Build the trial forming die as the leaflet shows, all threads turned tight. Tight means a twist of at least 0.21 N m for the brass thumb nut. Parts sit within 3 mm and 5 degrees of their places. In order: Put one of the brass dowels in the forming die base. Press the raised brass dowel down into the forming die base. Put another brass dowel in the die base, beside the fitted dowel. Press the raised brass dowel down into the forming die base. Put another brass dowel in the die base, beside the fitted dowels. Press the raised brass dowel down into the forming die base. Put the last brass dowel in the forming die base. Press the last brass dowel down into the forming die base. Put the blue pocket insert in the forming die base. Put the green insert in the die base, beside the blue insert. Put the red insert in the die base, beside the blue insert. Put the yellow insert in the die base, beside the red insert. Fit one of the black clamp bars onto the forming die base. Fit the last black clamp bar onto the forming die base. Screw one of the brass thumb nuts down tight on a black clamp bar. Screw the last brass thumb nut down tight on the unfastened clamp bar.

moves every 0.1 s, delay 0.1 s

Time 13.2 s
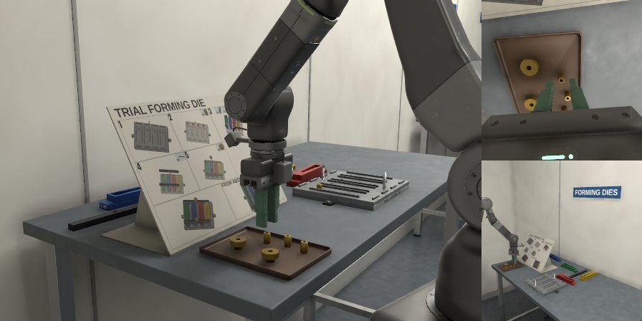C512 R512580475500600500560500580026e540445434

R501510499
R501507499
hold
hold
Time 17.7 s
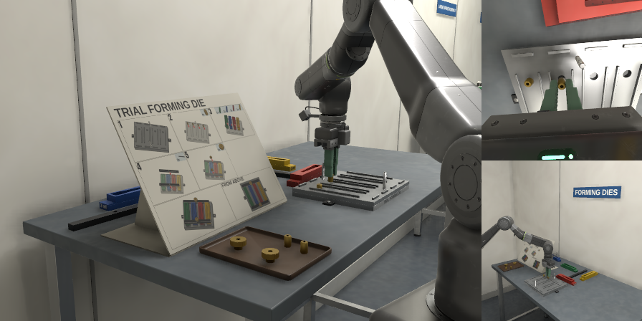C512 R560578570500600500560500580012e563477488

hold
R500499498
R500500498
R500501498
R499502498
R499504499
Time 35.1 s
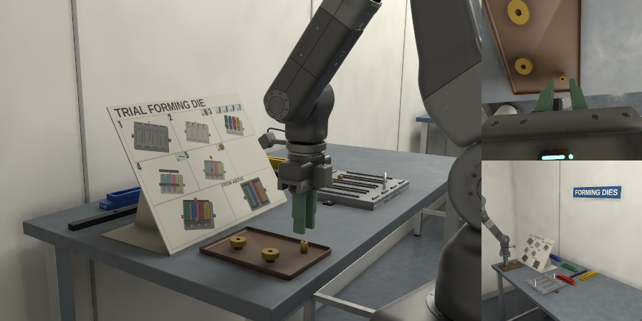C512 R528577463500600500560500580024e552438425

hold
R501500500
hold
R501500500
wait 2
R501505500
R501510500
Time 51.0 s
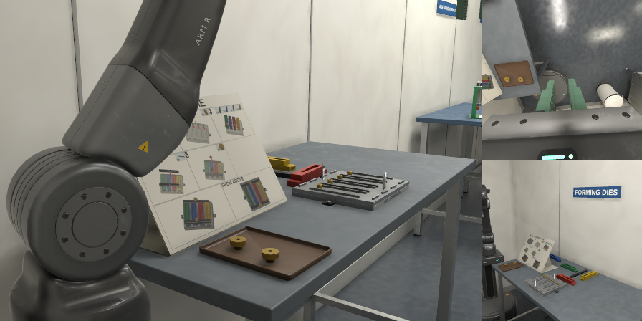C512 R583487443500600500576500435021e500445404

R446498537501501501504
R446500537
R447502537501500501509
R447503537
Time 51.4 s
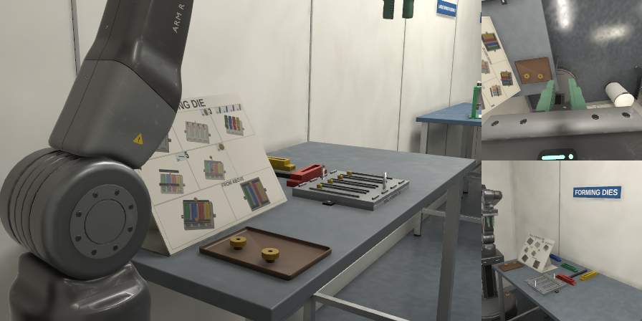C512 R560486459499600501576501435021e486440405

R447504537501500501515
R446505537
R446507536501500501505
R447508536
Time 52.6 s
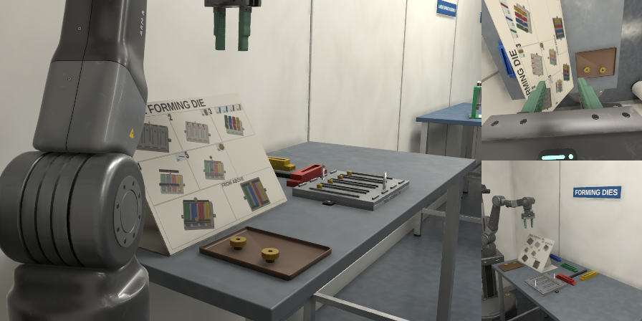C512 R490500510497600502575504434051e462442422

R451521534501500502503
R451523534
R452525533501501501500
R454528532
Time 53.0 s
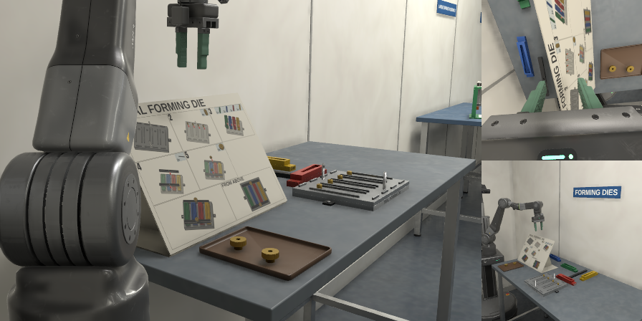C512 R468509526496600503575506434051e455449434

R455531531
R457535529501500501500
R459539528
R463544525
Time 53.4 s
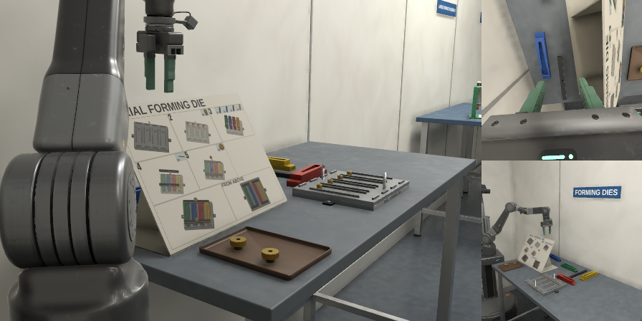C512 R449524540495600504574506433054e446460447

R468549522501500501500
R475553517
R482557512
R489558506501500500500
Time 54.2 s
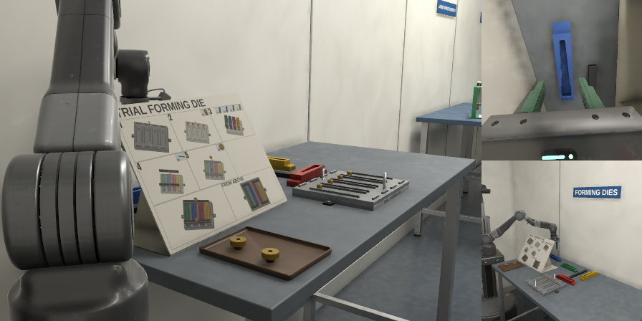C512 R434568551494600505574507433054e439478461

R500504498
hold
hold
hold
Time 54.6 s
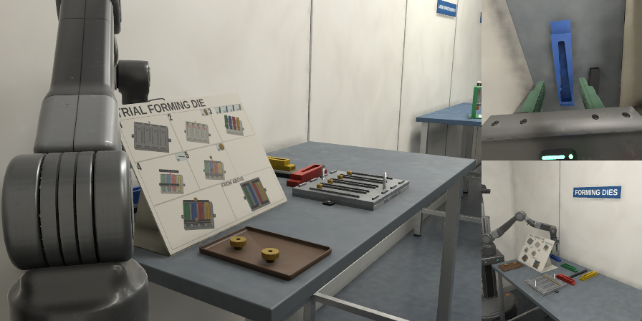C512 R434570551494600505574508433054e438478461

hold
R501499498
hold
R501498498
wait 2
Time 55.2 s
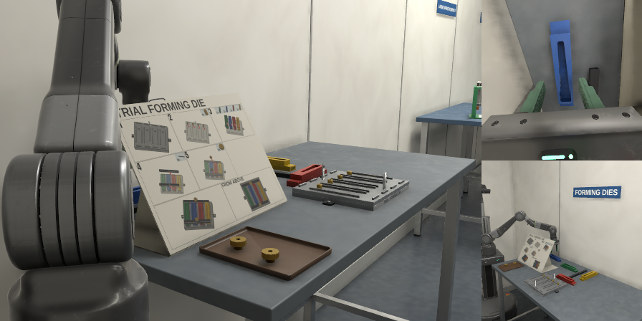C512 R434570551494600505574508433054e439478461

hold
R500506499
R500513499
R500519499
R500521498
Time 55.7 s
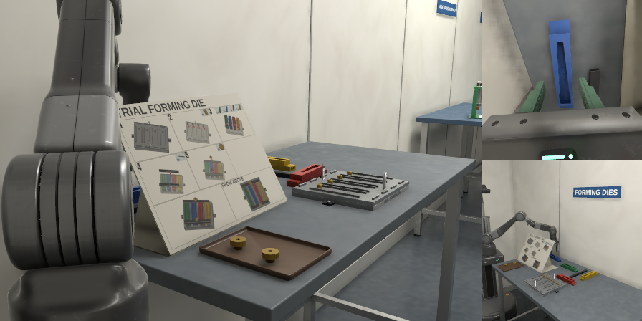C512 R435574551494600505574508433054e438480462

R500522498
R500519499
R500513499
R501508498
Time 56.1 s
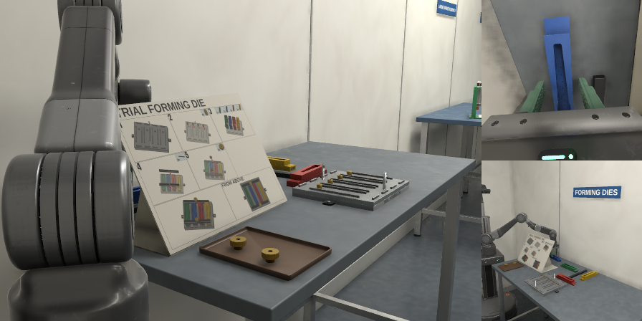C512 R435582551494600505574507433054e438483464

R501503498
R500500499
hold
R500499499501500500460
R500499499501500500460
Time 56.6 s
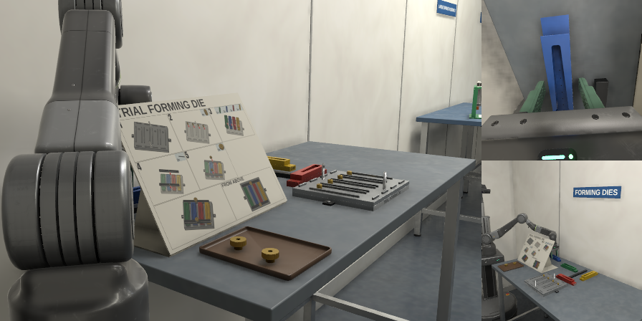C512 R435585551494600505574508433054e438484465

R500499499500500500460
R500499499500500500460
R500499498500500500490
R499499499500500501490
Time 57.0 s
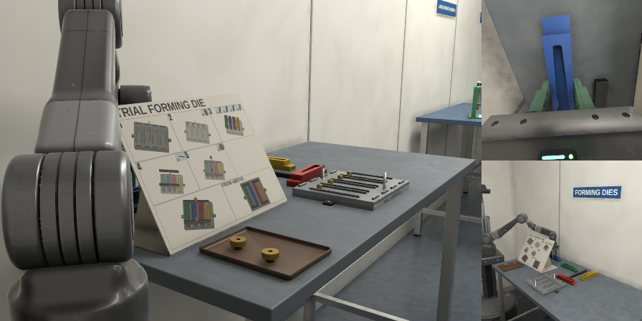C512 R435585551495600505574508433036e438484465

R499499499500500501490
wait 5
R500486498
R502471497
R506452495
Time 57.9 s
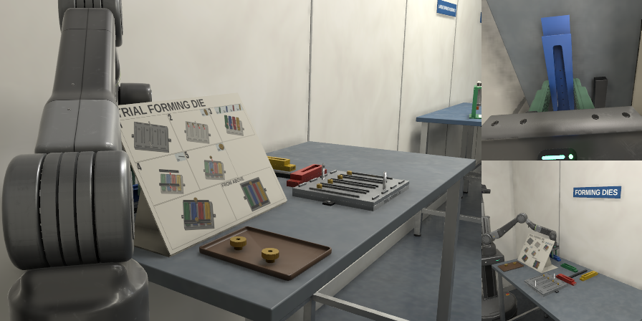C512 R435582551494600505574508434035e438483464

R509441491
R512435488
R514435487
R515436486
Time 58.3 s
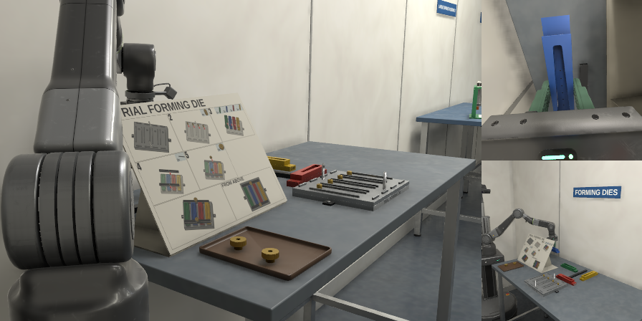C512 R439558547494600505574508433035e441471456

R517437484
R520438482
R522439480
R525442477
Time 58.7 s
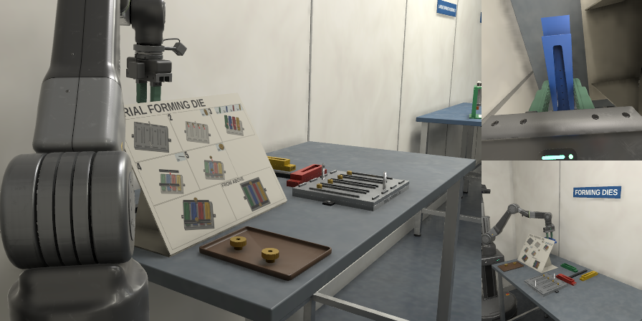C512 R448528539494600505574508434035e447457444

R529446474
R534456468
R539470462
R541491457
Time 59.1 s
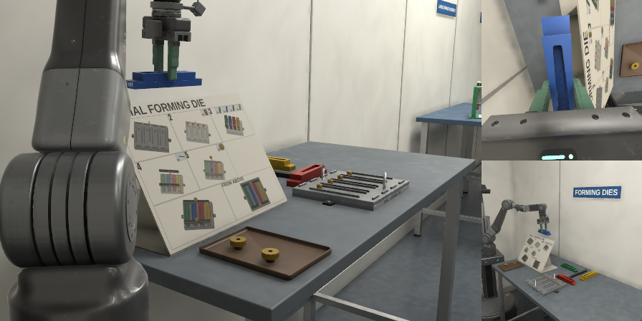C512 R462510526494600505574508434035e454447431

R540511455
R536528457
R532537459500500499500
R529542461
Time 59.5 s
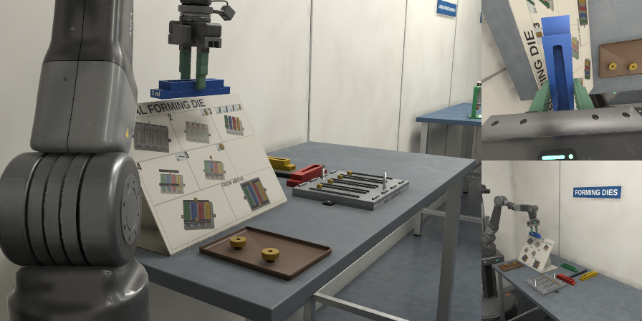C512 R478521508494600506574508434035e459440417

R527545463
R525547464
R523548465
R520546468
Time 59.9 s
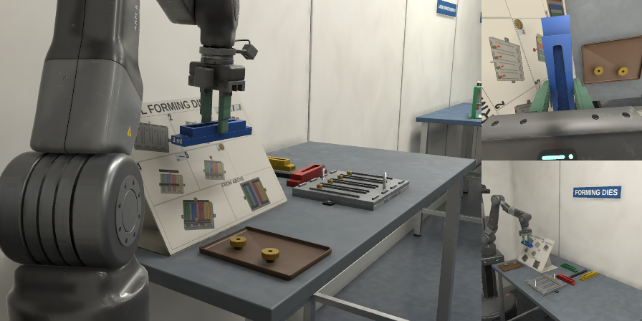C512 R488539495494600506574508434035e462438414

R517543472
R512534480
R506524488
R503511495
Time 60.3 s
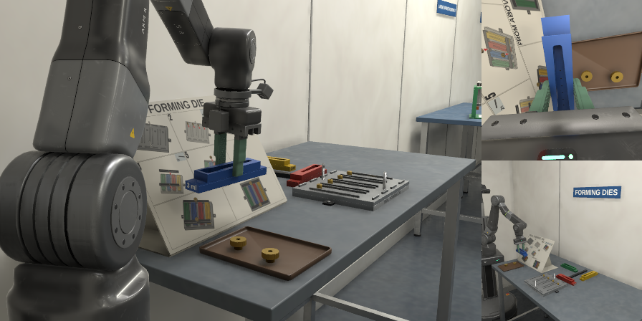C512 R494558484494600506574508434035e466440417

R501502497
hold
hold
hold
B501498502
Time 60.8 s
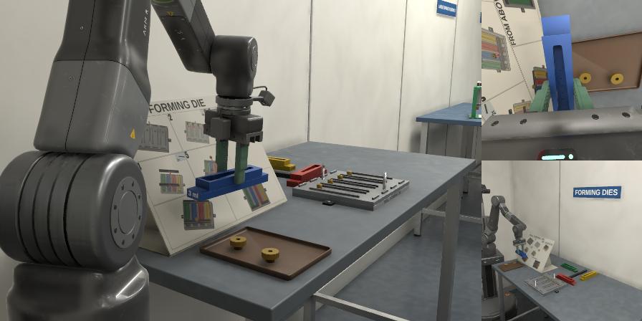C512 R494559484494600505574508434035e466440417

B502495505
R500498499 B503491509
B504487513
B506483517
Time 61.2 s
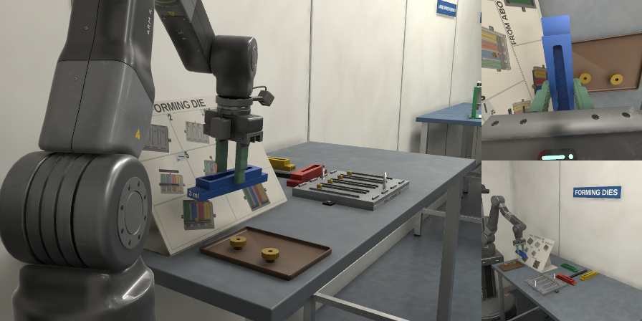C512 R494559484494600505576508435035e468440416

B507479521
B508476524
B510473527
B511469531
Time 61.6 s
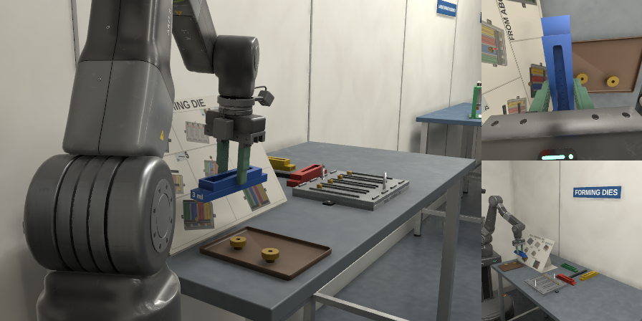C512 R495559482494600505580508441035e474440413

B512466535
B513463538
B515460541
B517456544
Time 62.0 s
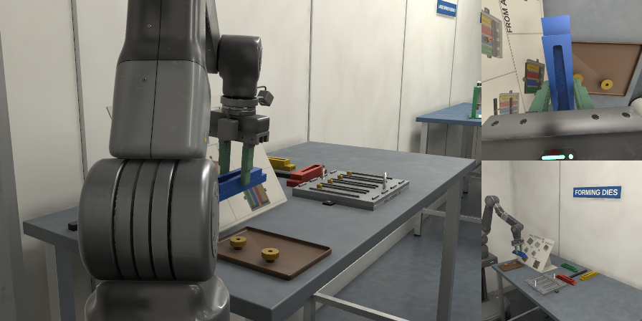C512 R497559480493600504586508450035e484440409

B518453547
B518451550
B519449553
B521446556
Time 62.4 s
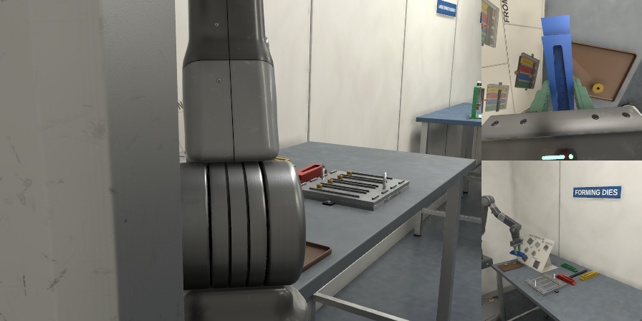C512 R499559478493600503592508462035e493440406

B522443558
B523441560
B524440562
B525438565
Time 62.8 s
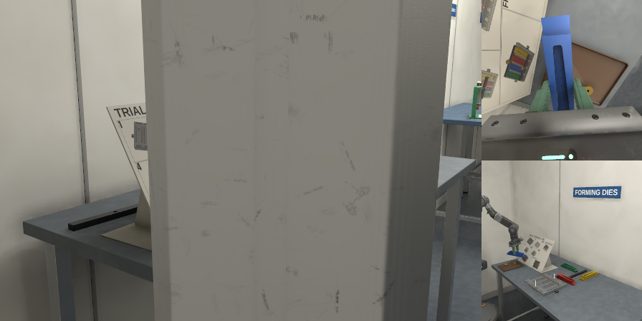C512 R503559475492600502597508479035e509440404

B525436566
B526434568
B527433569
B527432570
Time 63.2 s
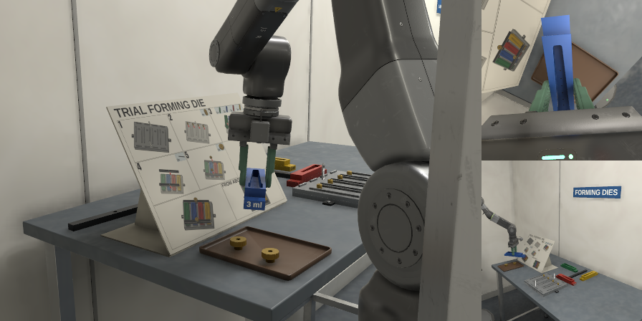C512 R507559473492600500600508499035e527440405

B527431571
B528430572
B528430573
B528429573
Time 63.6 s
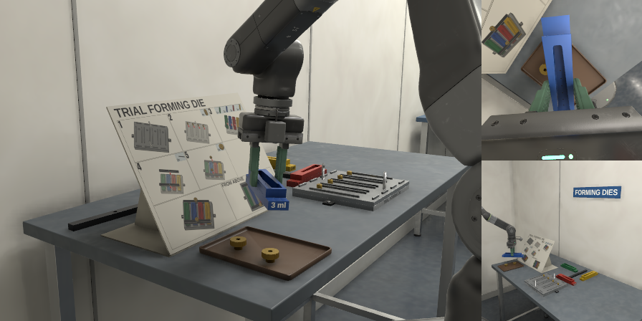C512 R512559472492600499597508523035e551440411

B529429573
B529429573
B529430573
B528430573
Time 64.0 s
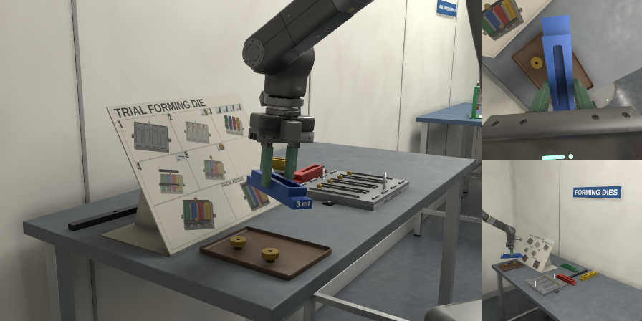C512 R518559472493600497590508544035e568440422

B528430572
B527431571
B527432570
B527433569
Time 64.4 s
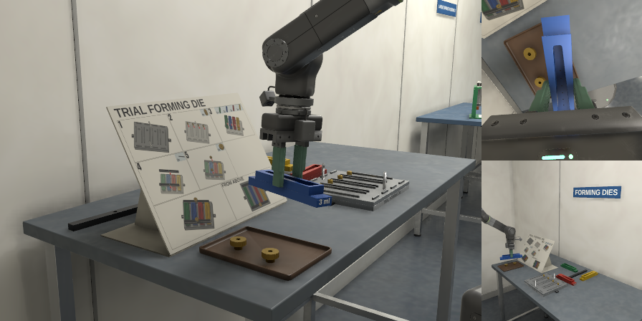C512 R522559473494600496580508560035e580440431

B526434568
B525436566
B524437564
B524439562
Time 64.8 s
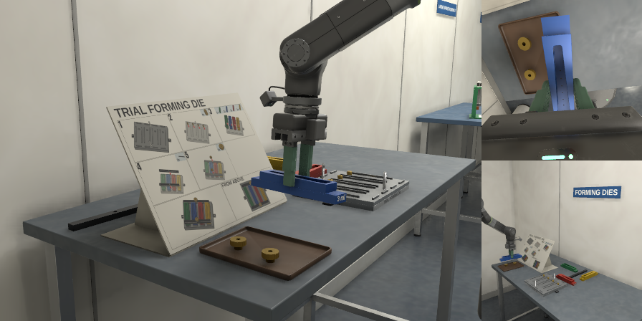C512 R526559475495600494566508575035e592440446

B523441561
B522443559
B521446556
B520448553
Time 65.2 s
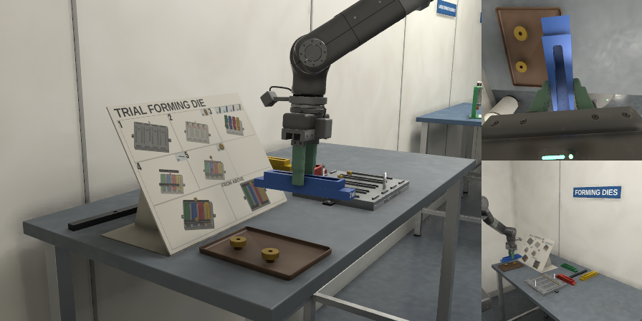C512 R530559478496600493551508585035e599440461

B519451550
B517453547
B516456545
B515459542
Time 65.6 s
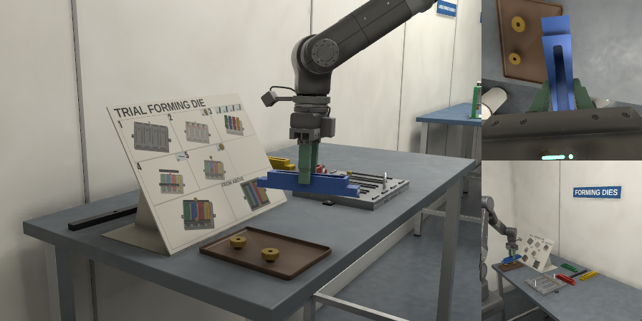C512 R532559481497600493537508593035e604440478

B514463538
B512466535
B511469532
B510472528
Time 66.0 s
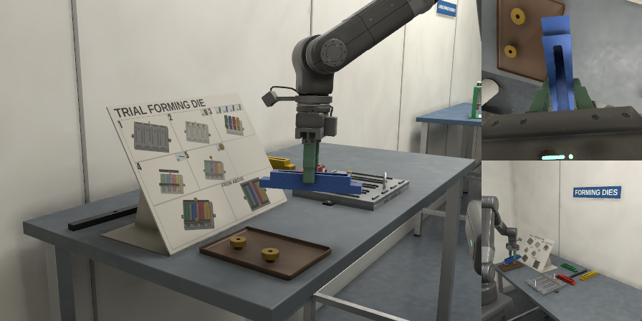C512 R534559483498600493526508596035e606440487

B509476524
B507480521
B506483517
B504487513
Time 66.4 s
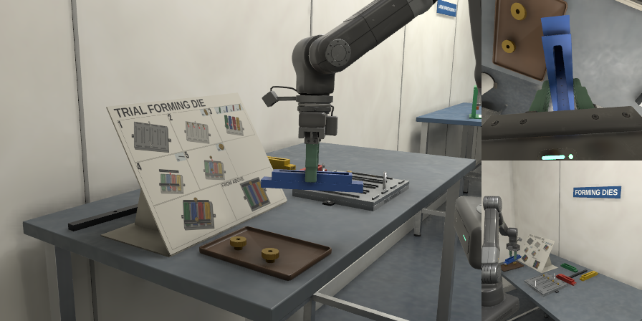C512 R534559484498600492520508598035e606440493

B503490510
B502494506
hold
hold
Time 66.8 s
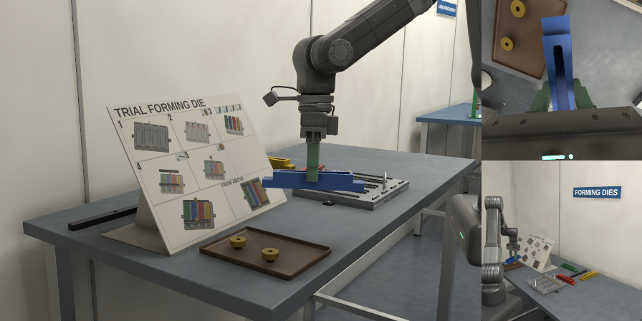C512 R535559485498600492518508598035e606440495

hold
hold
R502497502
R505492510500502500500
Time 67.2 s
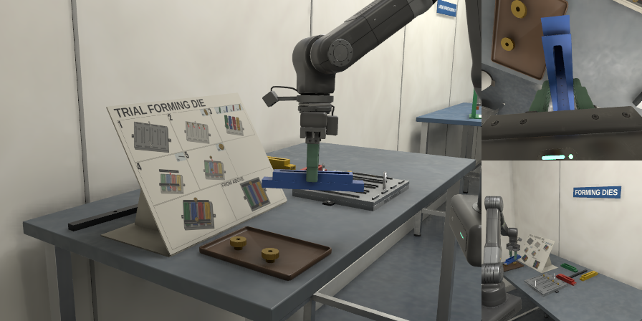C512 R535559484498600492518508598035e606440495

R510488520500503500500
R517488537501506500500
R523492551502509500500
R526496558502510500500
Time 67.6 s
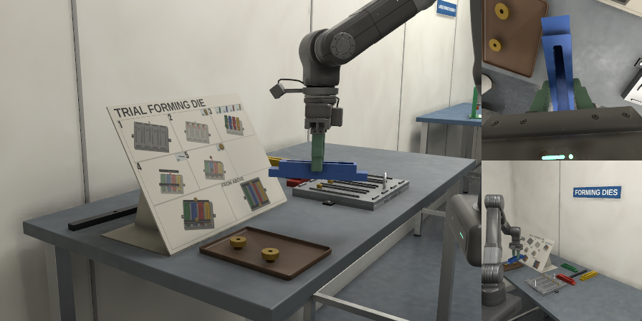C512 R540556496498600493525507597035e611438499

R527499560502510499500
R528503560502510499500
R528505560502510499500
R527507560502510499500
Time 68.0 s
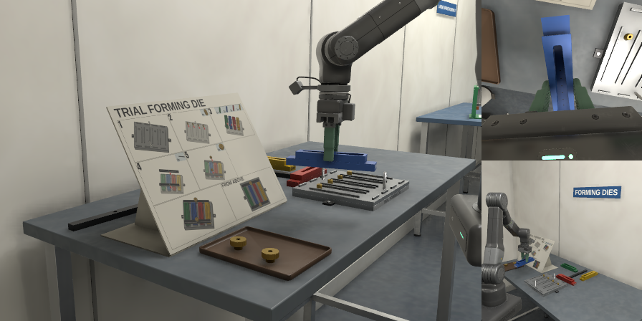C512 R551557521498600496539505592035e618435508

R527510560502510499500
R526514559502510499500
R526517557502510499500
R523521551502509499500
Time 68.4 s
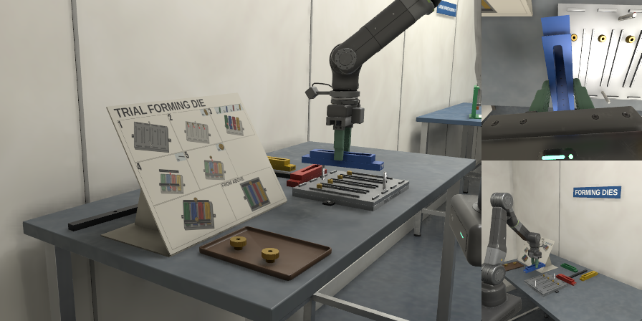C512 R562562546499600498552502585035e618435516

R520525543502507499500
R514524528501505499500
R508520515
R503511505501501500500
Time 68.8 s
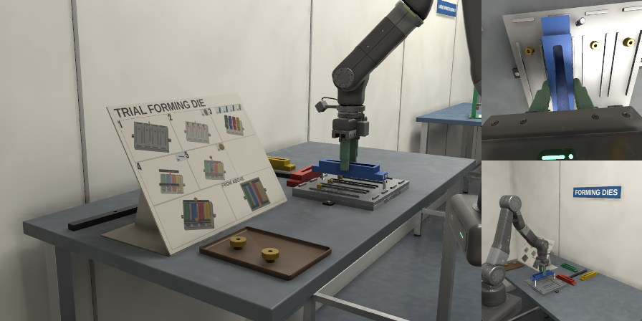C512 R570574563500600499560500580035e610439527

hold
R501498499
hold
hold
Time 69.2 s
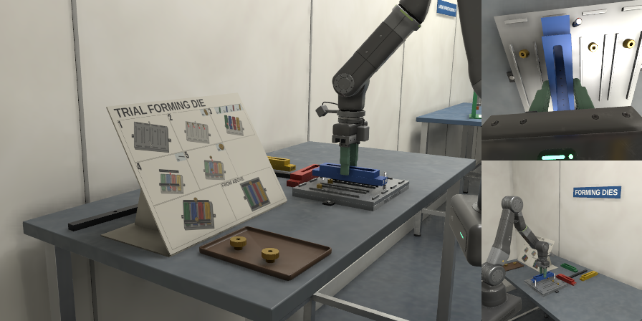C512 R570575563500600500561500580035e609440527

hold
R501499499
R500499498
hold
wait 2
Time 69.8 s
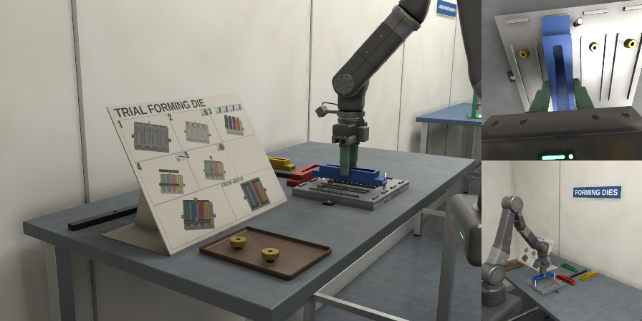C512 R570575563500600500561500580035e609440527

R501499500500500501500
R501501500501499502500
R501503499
R501504499
R500505500
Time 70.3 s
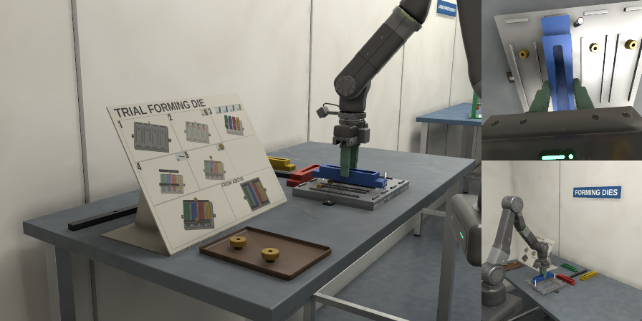C512 R570576562499600501560500580035e608440528

R500505500
R501505499
R501504499
hold
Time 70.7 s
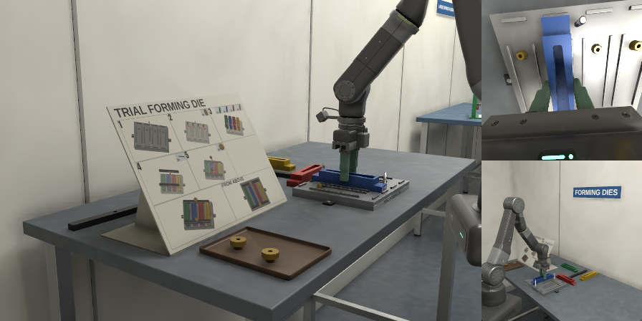C512 R570579563499600501560500580035e606441529

hold
R501500500
hold
R501501499501500501510
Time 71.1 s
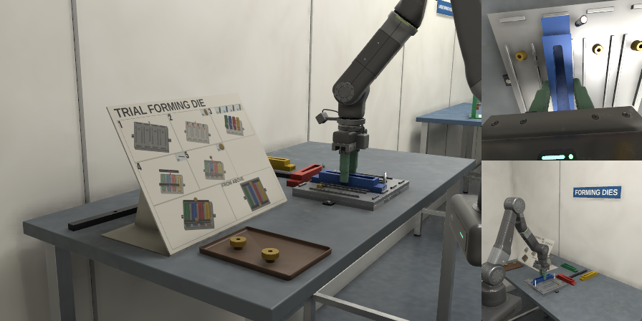C512 R570580563499600500560500580035e605442529

R501500499501500501509
hold
R501499499
hold
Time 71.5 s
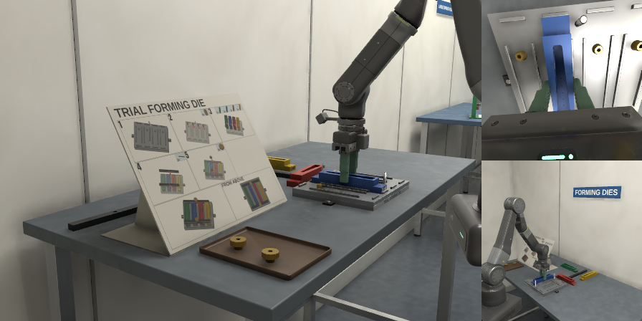C512 R570580563499600500560500580045e605442529

hold
hold
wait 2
R498489501500502500500
R493477503499504500500
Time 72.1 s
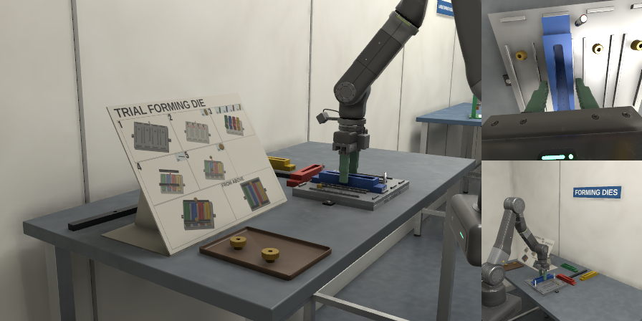C512 R570580563498600501560500580044e605442529

R482466508499511499500
R470463514498518498500
R458465519498523497500
R452471521497526497505
